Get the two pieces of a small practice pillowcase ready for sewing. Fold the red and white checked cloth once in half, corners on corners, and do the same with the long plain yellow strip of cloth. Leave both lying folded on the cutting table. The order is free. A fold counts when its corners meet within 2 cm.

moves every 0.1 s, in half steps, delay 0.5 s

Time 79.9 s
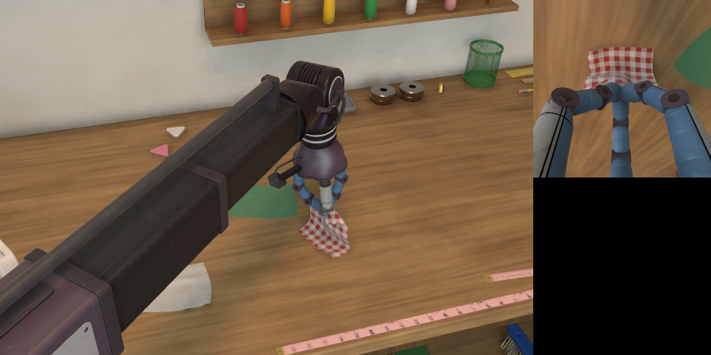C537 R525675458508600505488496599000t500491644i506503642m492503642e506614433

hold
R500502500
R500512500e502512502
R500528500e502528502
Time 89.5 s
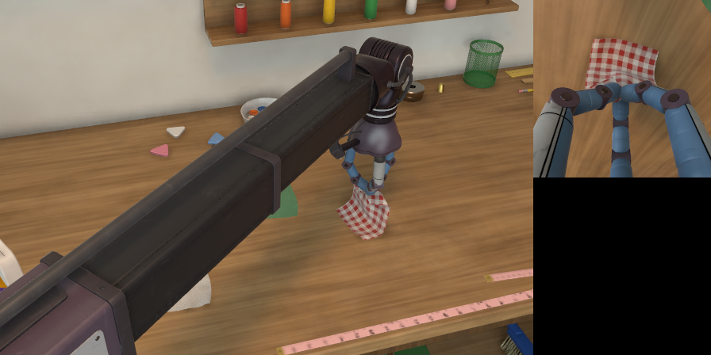C537 R547674471500600500489500599000t500491644i505503642m492503642e533613451

hold
hold
hold
hold
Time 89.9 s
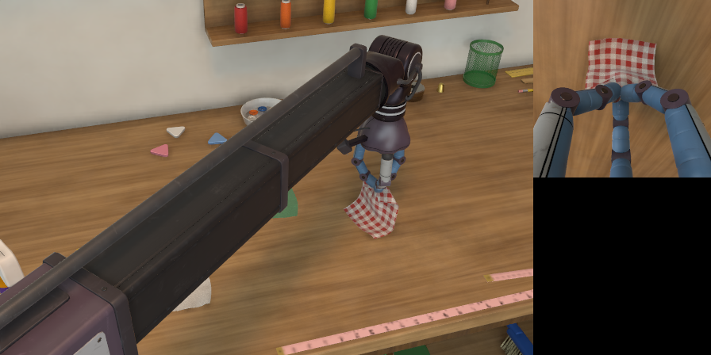C537 R552674473500600500498500600000t500491644i505503642m492503642e537613453

R500504500
R500518500e500518500
R500534500e500534500
R500546500e500546500
R500546500e500546500
R500532500e500532500
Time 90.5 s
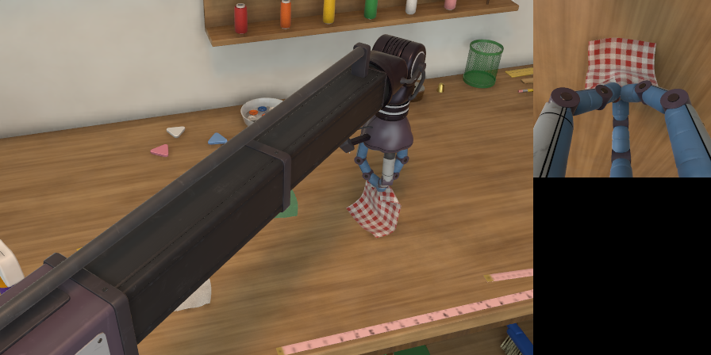C537 R553674474500600500500500600000t500491644i505503642m492503642e538613454

hold
hold
hold
hold
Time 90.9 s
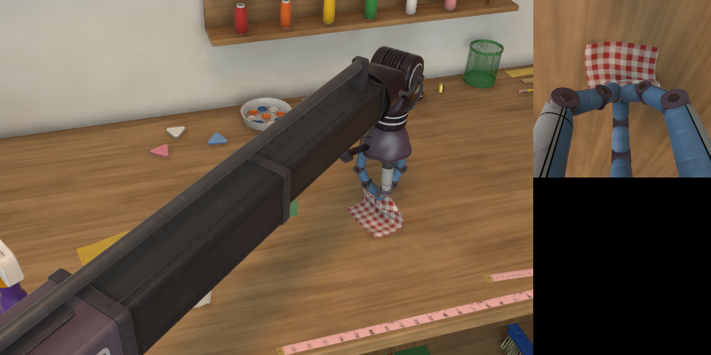C537 R553681474500600500499500600000t500491644i505503642m492503642e538618454

hold
hold
hold
hold
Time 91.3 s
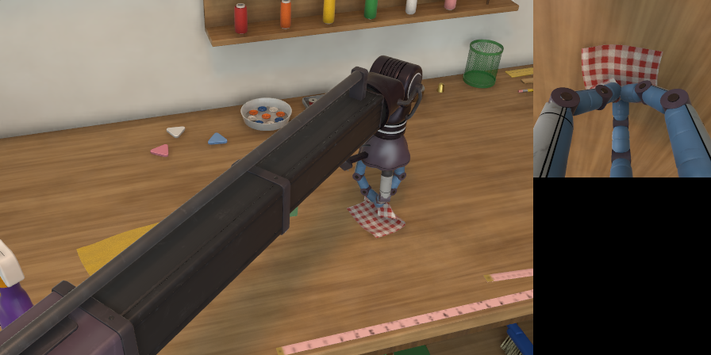C537 R553684474500600500499500600000t500491644i505503642m492503642e538622454

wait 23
R495500495500506500500
R493500489500510500500
R490500485500512500500
R492500487500512500500
R495500491
R498500496500504500500
hold
hold
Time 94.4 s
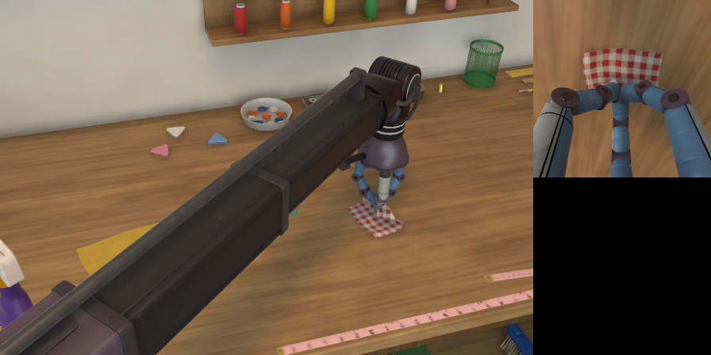C537 R552684473500600500503500600000t500491644i505503642m492503642e537622453

hold
R500506500
R500518500e500518500
R500532500e500532500
R500536500e500536500
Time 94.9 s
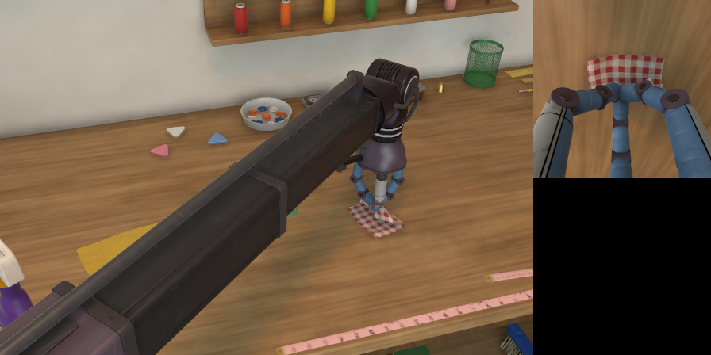C537 R551684471500600500508500600000t500491644i505503642m492503642e536622451

R500528500e500530500
R500514500
hold
hold
Ri474485477m529485476
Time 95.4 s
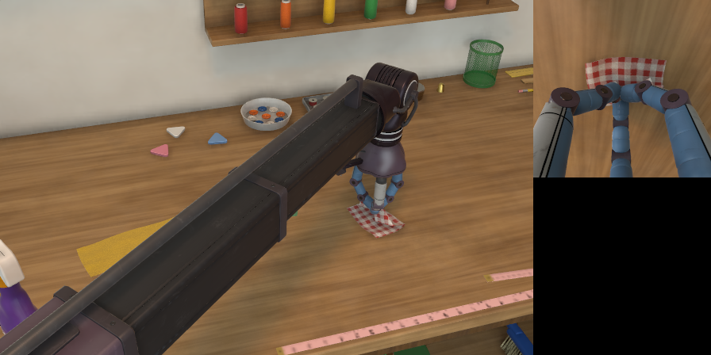C537 R551686471500600500508500600000t500491644i505503642m492503642e536625451

Rt500516489i482490485m521490484
Rt500498498i500500498m503500497
Rt500483502i516510504m486510503
Rt500481503i520512505m483512504
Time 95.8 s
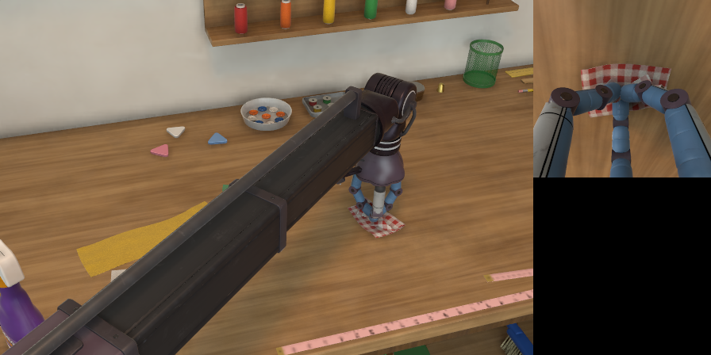C537 R551690471500600500508500600000t500491644i505503642m492503642e536629451

Rt500484503i518511505m484511505
Rt500494501i508505502m493505502
Rm498501501
Rt500501500
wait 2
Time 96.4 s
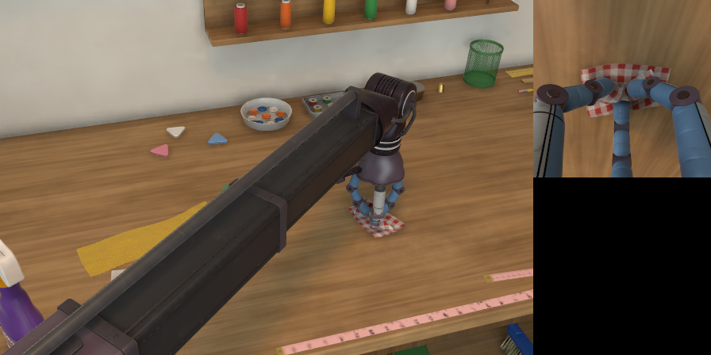C537 R551690471500600500508500600026t500477645i517510645m482510644e536629451

hold
R500490500e500490500
R500474500e500474500
R500458500e500458500
R500452500e500454500
R500460500e500460500
R500478500e500478500
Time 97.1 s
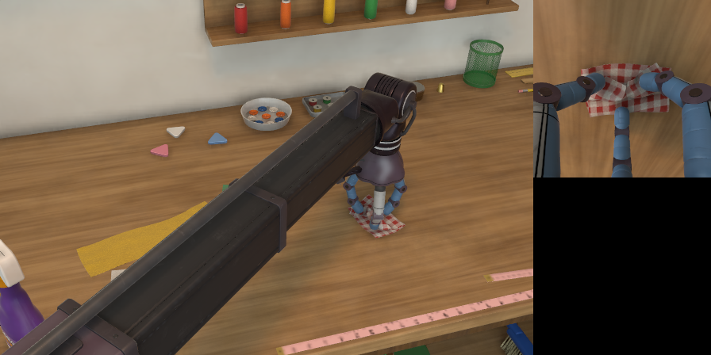C537 R551690471500600500508500600042t500472646i525515647m475514647e536629451

hold
R500500500
hold
hold
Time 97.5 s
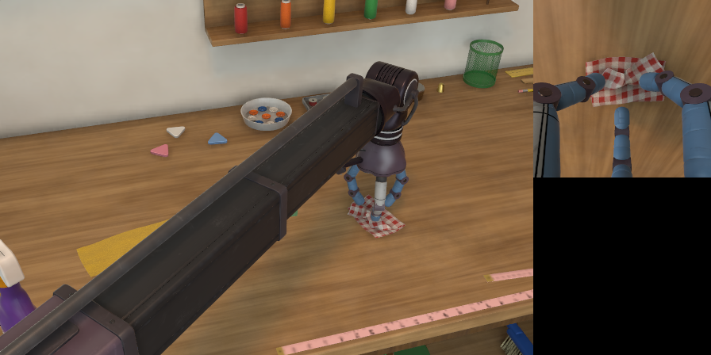C537 R551684471500600500508500600042t500472646i525515647m475514647e536622451

R502500502502500496500t500504500i496497500m505497500
R502500504503500490500
R503498508504500483500t500504500i496497500m505497500
R503496510506500479500t500503499i496498498m505498498
R503496510506500481500t500511496i485492493m515492493
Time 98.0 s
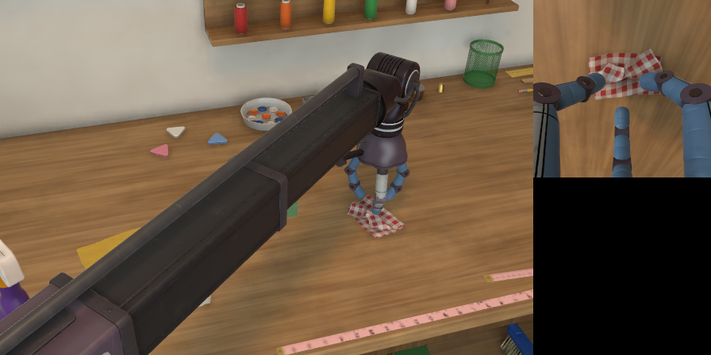C537 R551681471500600500508500600042t500472646i525515647m475514647e536619451

R503496506506500483500t500502500i497499499m503498499
Rt500507498i491495497m509494496
R500498502t500496503i506503504m493504504
Rt500496502i506503503m493504503
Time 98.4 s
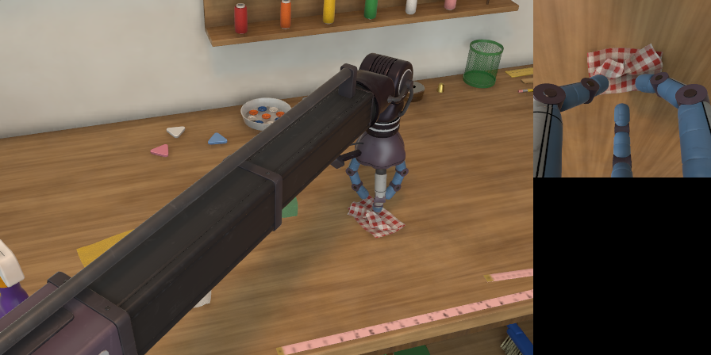C537 R552681472507600502508498600031t500476646i521512647m480511647e534619451

hold
hold
R500500498498488502500
R500500496498476502500
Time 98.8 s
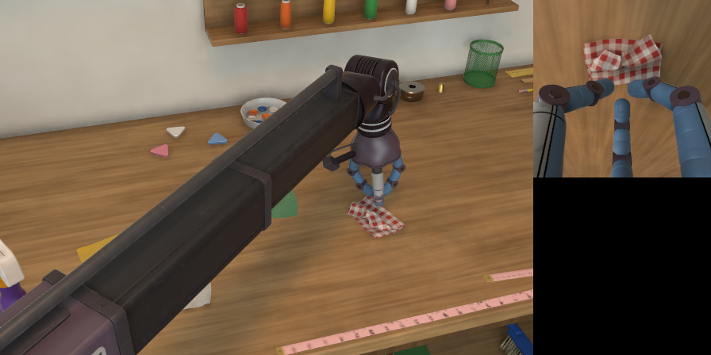C537 R552680473516599505508494600013t500483644i512507643m489506643e528619450

R499502494498460502500
R499500494500448504500
R501500494500440504500
R501500492500438504500
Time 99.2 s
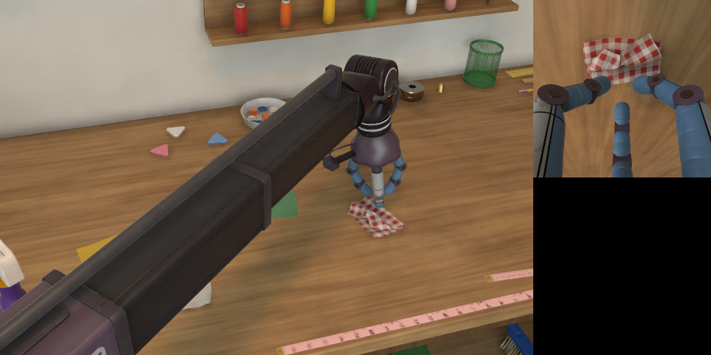C537 R552680473516599505507494600027t500478647i519511646m482511646e528619450

R499500492500438502500
R499500494502438502500
R501500494504436502500
R501500494504438502500
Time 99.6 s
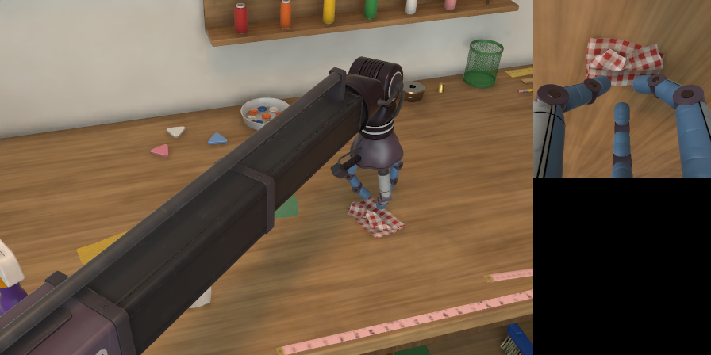C537 R552680473513599508480495598027t500478647i519511646m481511646e529619448

R499500494504448500500
R500500496504462500500
R500498498502478500500
hold
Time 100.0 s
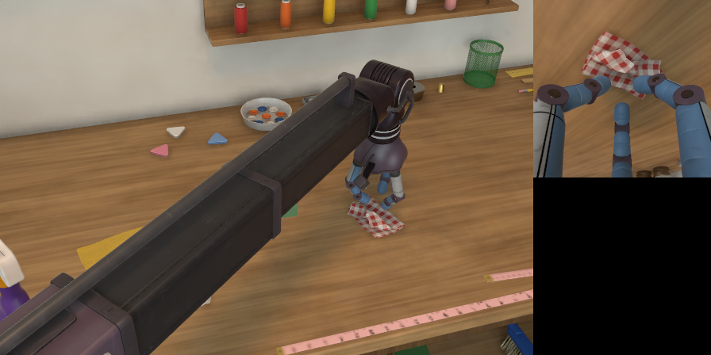C537 R552680471507599513443493582028t500478647i519511646m481511646e532619444

R500500500
hold
hold
R498502500498512502500t500502499i498499499m502499499
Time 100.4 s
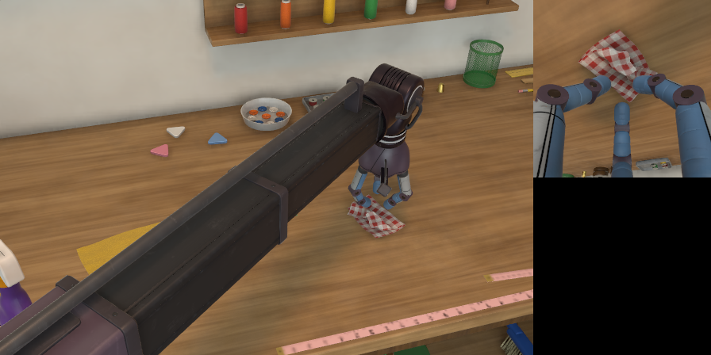C537 R552680470502599517421492560028t500478647i519511646m481511646e535619441

R498502500496524504500t500507497i492495496m508495496
R498502502495542507500t500502499i498499499m502499499
R498502502493552507500t500506498i492496497m508496497
R498502502491560507500t500511495i487493493m513493493
R496502502489562507500t500512495i486492492m514492492
R498502502489562507500t500493504i508505505m491505505
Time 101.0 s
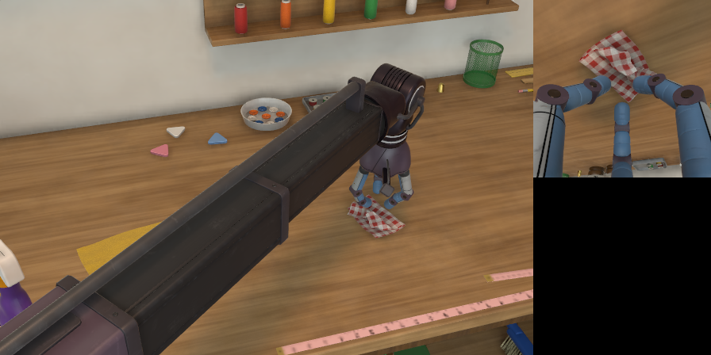C537 R552680470502599516421492560027t500478646i519511646m482511646e535619441

R498502504491562507500t500489505
R498500502491562505500m490506505
R496500502490560503500
R498500502492550503500
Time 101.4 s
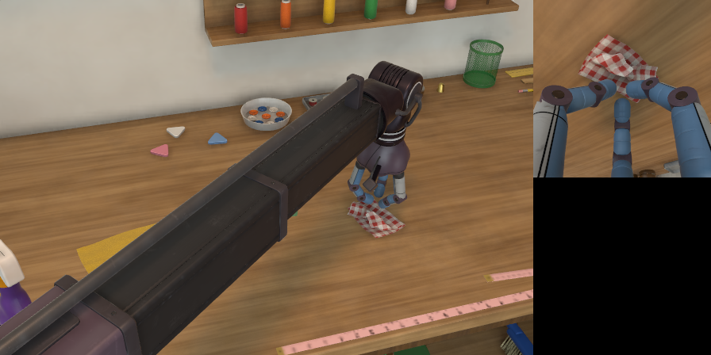C537 R551681471502599512443491582006t500487643i509505642m491505642e535619443

R498500502494538501500i501500500
R500500500496522500500
hold
hold
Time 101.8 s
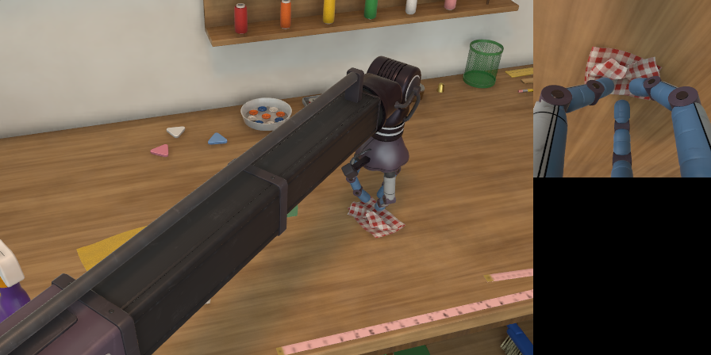C537 R551681471501600505481495598021t500481646i515509646m484509646e536619448

hold
R500506502
R500518502e500518500
R500536500e500534500
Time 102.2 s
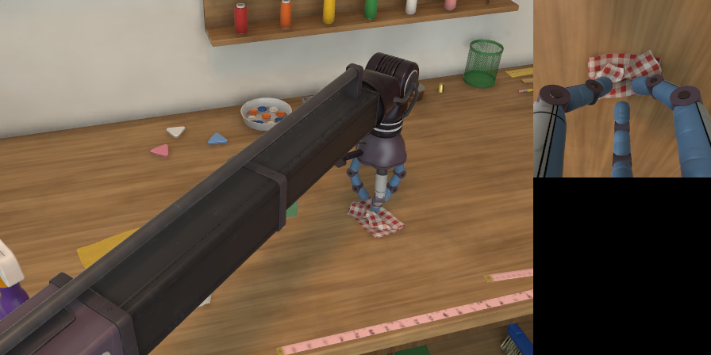C537 R550681471500600500507500600024t500480646i517510647m483510646e536619451

R500546500e500546500
R500544500e500544500
R500528500e500528500
hold
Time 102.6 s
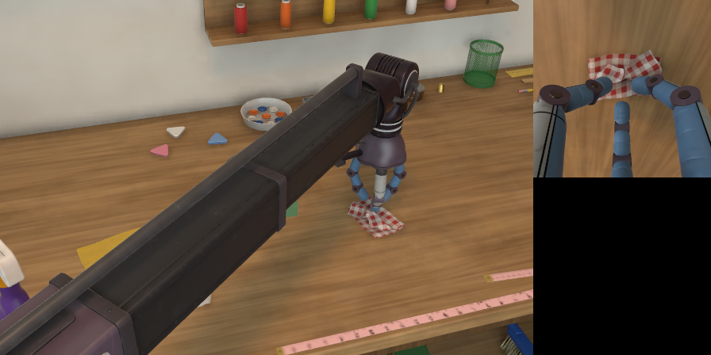C537 R550681471500600500508500600024t500480646i517510647m483510646e536620451

hold
hold
hold
Ri499500500
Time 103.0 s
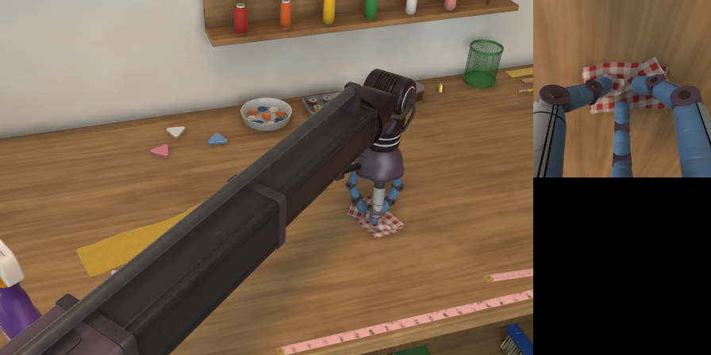C537 R551689471500600500508500600024t500480646i517510647m483510646e536627451

Rt500504500i496497500m504498500
hold
Rt500504500i495497500m504498500
Rt500504500i495497500m504498500
Rt500504500i495498500m504498500
Rt500504500i495497500m504497500
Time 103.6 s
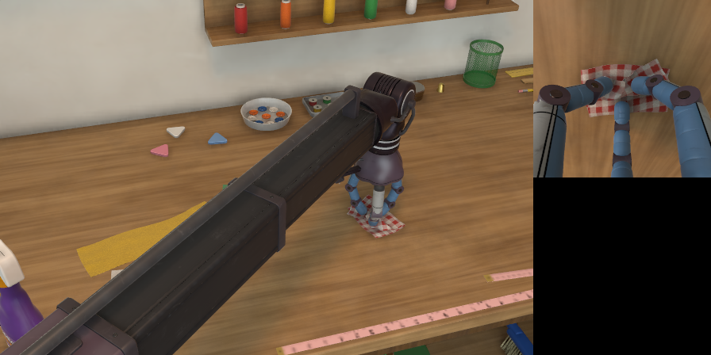C537 R550690471500600500508500600023t500480646i517510647m483510646e536628451

Rt500504500i495497500m504497500
Rt500504500i495497499m505497500
Rt500505500i494497499m505497499
Rt500505500i494497499m506497499
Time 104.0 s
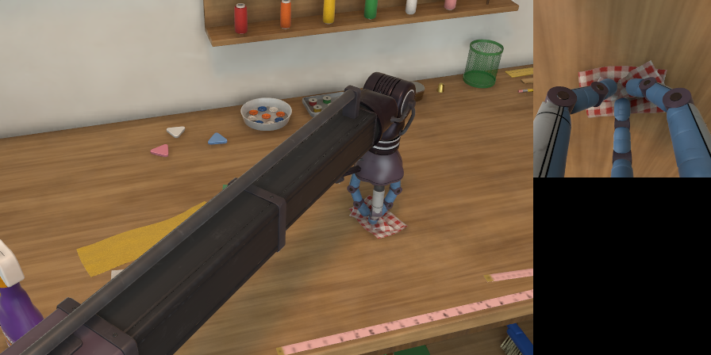C537 R550690471500600500508500600012t500486646i511506647m488507647e536628451

Rt500506500i493496499m507496499
Rt500502499i497498498
Rt500512494i485491491m514492492
Rt500524485i470483477m528484478
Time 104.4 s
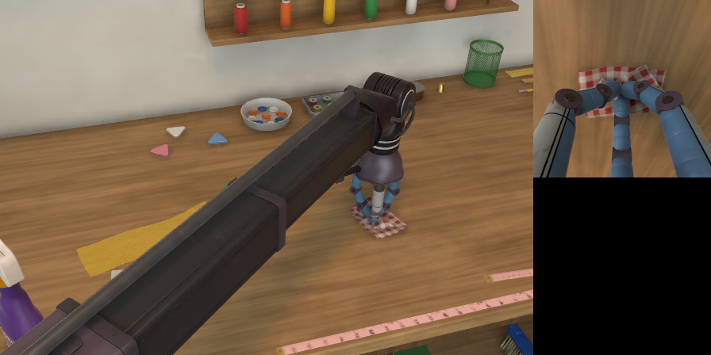C537 R550690471500600500508500600003t500490647i507504648m491505648e536628451

Rt500534476i460478461m538478462
Rt500535474i459477458m539477459
hold
Rm538477460
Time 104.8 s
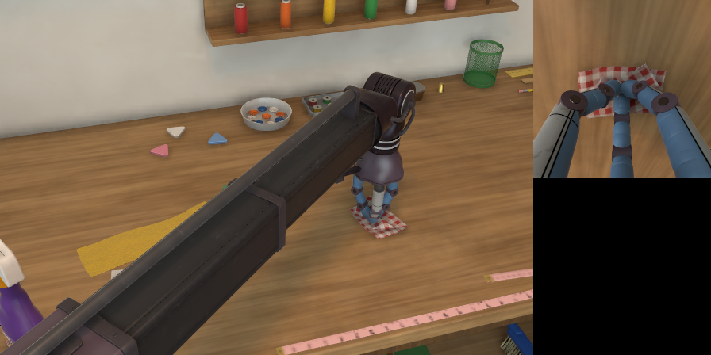C537 R550690471500600500508500600002t500490648i507503649m492504649e536628451

hold
hold
R500498500
R500488500e500488500
R500474500e500474500
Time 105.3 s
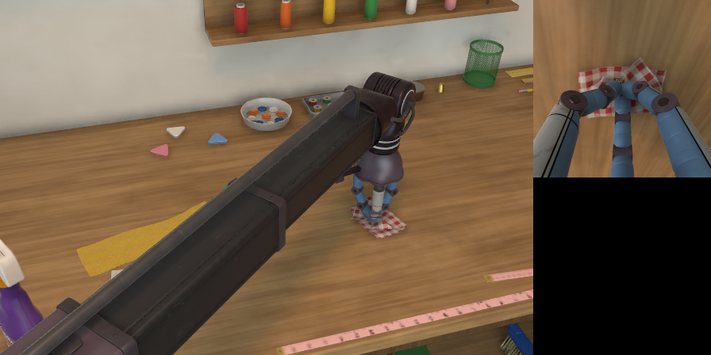C537 R550690471500600500508500600000t500492648i506504649m494504648e536628451

R500464500e500464500
R500468500e500468500
R500482500
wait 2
R500500498500502500500
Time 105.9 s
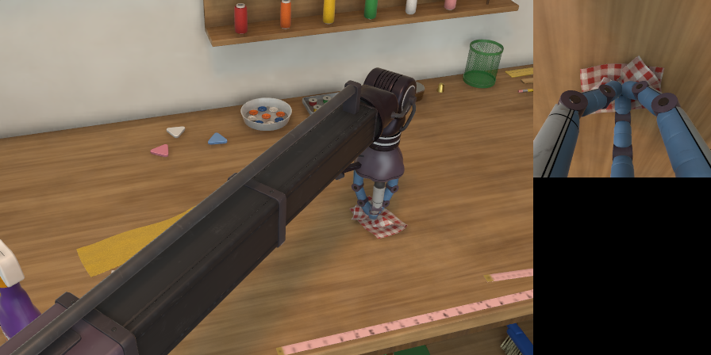C537 R550687471500600500508500600000t500492648i506504649m494504648e536626451

R501500492500506500500
R502500486500512500500
R504500479500516500500
R504500479500516500500
R502500486
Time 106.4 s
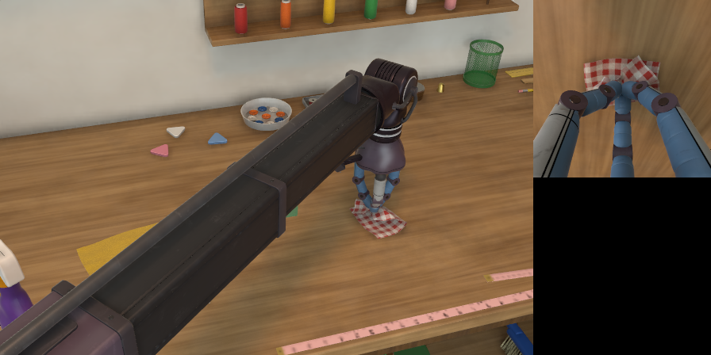C537 R550684471500600500508500600000t500492648i506504649m494504648e536622451

hold
hold
hold
R500504500
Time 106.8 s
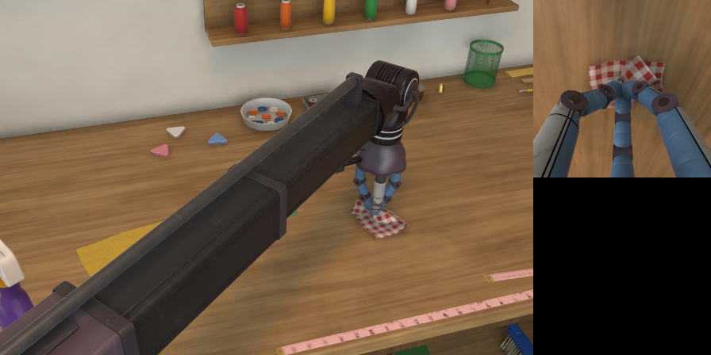C537 R551684469500600500514500599000t500492648i506504649m494504648e536622449

R500516500e500516500
R500530500e500530500
R500534500e500534500
R500524500e500524500
hold
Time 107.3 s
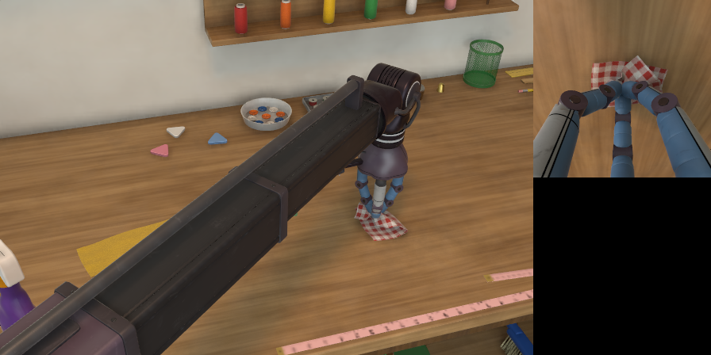C537 R551684467500600500518500598000t500492648i506504649m494504648e536622447

hold
hold
R502500504
R503500506
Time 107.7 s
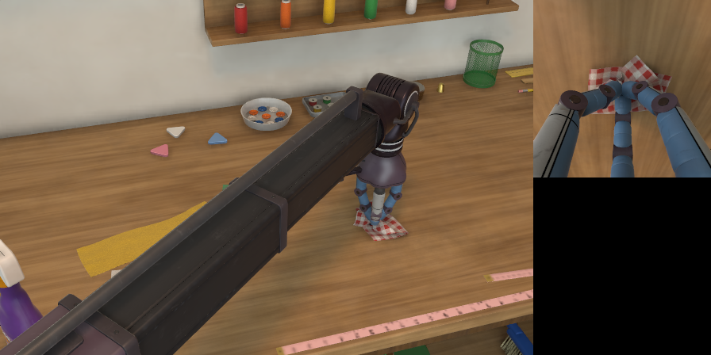C537 R551689467500600500518500598000t500492648i506504649m494504648e536626447

R505500509
R505500511
R505500511
R503500510
hold
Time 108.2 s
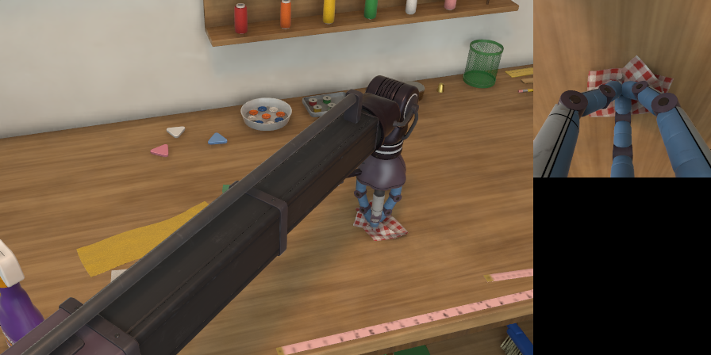C537 R551689467500600500518500598000t500492648i506504649m494504648e536628447

hold
hold
R500500502
R503500506
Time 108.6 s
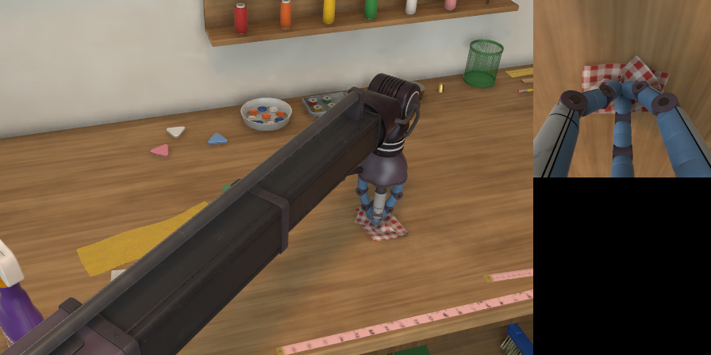C537 R552689469500600500518500598000t500492648i506504649m494504648e537628449

R503500508
R503500510
R503500508
R503500506
R500500504
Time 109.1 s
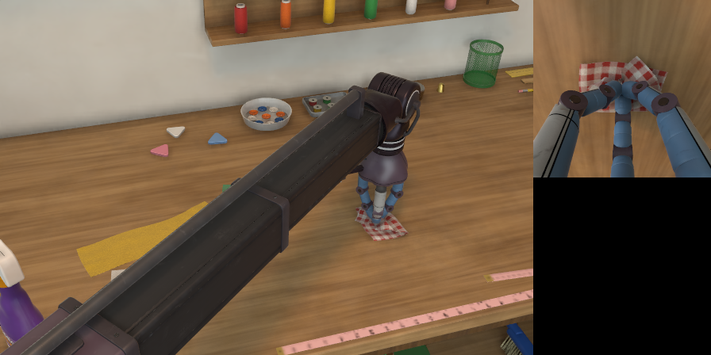C537 R552689470500600500518500598000t500492648i506504649m494504648e537628450

hold
hold
hold
R499500494
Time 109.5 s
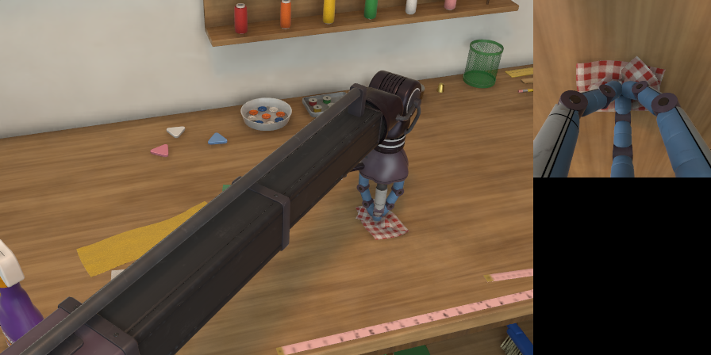C537 R553689472500600500518500598000t500492648i506504649m494504648e538628451

R497500490
R494500487
R495500489
R497500492
hold
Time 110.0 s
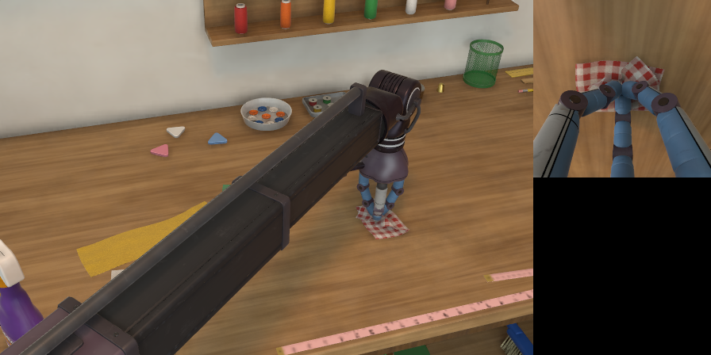C537 R553689472500600500518500598000t500492648i506504649m494504648e538628452

hold
hold
R500502500
R500504500
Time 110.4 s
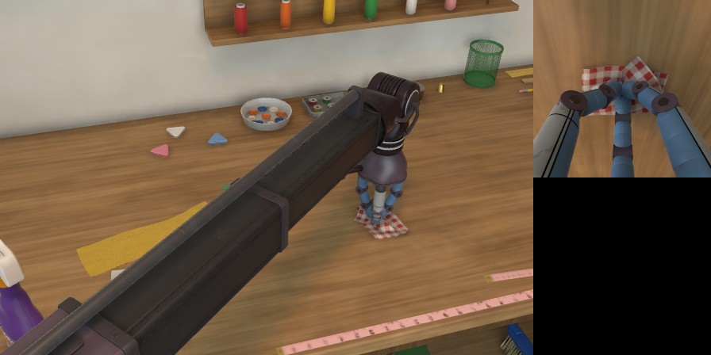C537 R552689470500600500518500598000t500492648i506504649m494504648e537628450

R500506500
hold
hold
Rt500534475
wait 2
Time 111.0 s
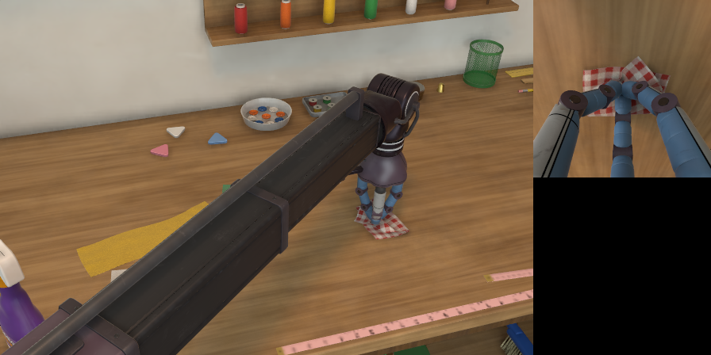C537 R552690470500600500518500598000t500492648i506504649m494504648e537628449

R500500502500498500500
R502500504500494500500
R505500507500490500500
R507500509500488500500
R505500509500488500500
R505500505500490500500
R502500504500494500500
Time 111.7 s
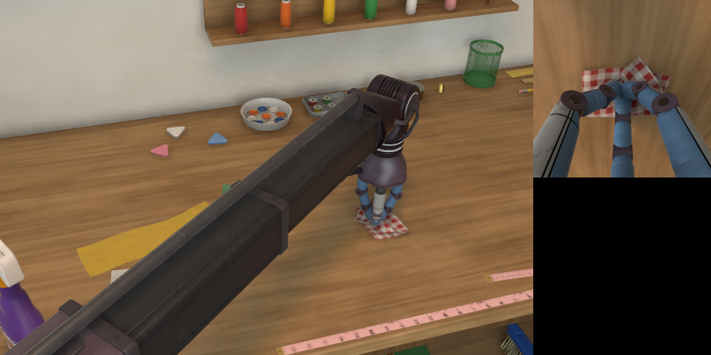C537 R552690470500600500517500598000t500492648i506504649m494504648e537629449

hold
hold
hold
R500498500
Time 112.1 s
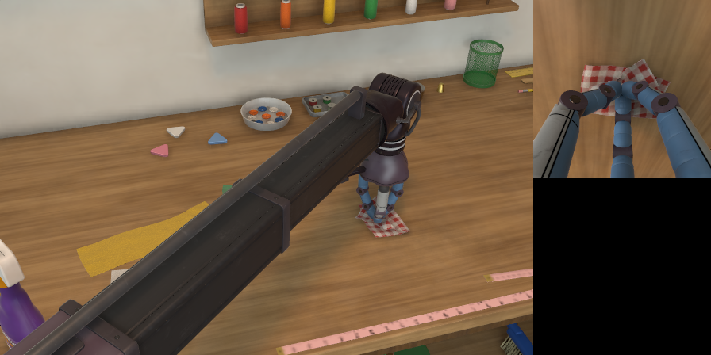C537 R553690471500600500510500599000t500492648i506504649m494504648e538629451

R500492500e500492500
R500486500e500486500
hold
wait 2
R502500502
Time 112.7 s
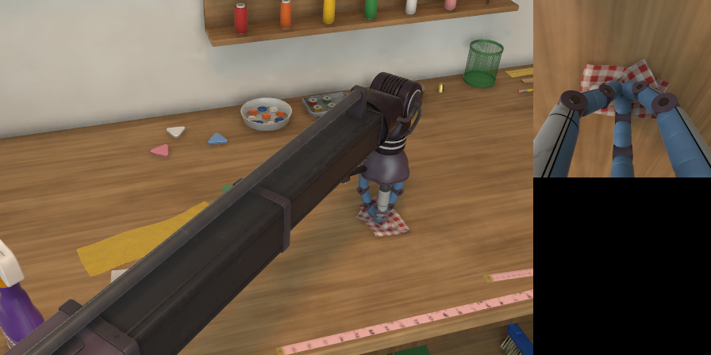C537 R553690471500600500508500600000t500492648i506504649m494504648e538628451

R503500506
R505500509
R505500511
R507500511
R505500509
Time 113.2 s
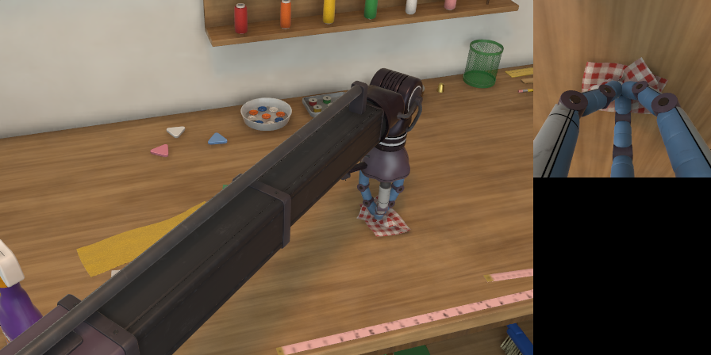C537 R553688471500600500508500600000t500492648i506504649m494504648e538627451

hold
hold
hold
R500500498496500504500
